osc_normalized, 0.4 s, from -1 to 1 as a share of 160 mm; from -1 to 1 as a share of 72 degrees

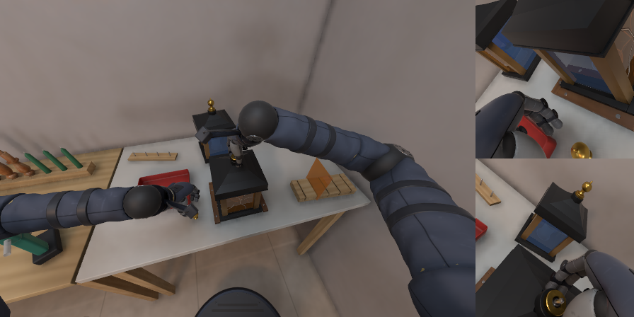R 489 6 234, 1 0 -100, 97 26 1, 30, tips 14 24 124, 23 69 125, 6 68 125, -10 43 56, -22 42 51. L 413 165 79, 0 0 -100, -96 26 0, 42, tips 15 -18 124, 24 -75 125, 7 -75 125, -10 -40 66, -22 -39 59. Base. Head 0 45. Camera 132 0 590, 71 0 -70, 0 -100 0

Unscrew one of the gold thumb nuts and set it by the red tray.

[0.002, -0.002, 0.251, 0.000, 0.000, 0.000, 0.69, -0.003, -0.045, 0.019, 0.003, 0.021, 0.007, 0.002, 0.019, 0.013, 0.000, 0.000, 0.000, 0.000, 0.000, 0.000, 0.000, 0.000, 0.000, 0.000, 0.000, 0.000, 0.12, 0.000, 0.000, 0.000, 0.000, 0.000, 0.000, 0.000, 0.000, 0.000, 0.000, 0.000, 0.000, 0.000, 0.000, 0.000, 0.000, 0.000, 0.000, 0.000, 0.000]
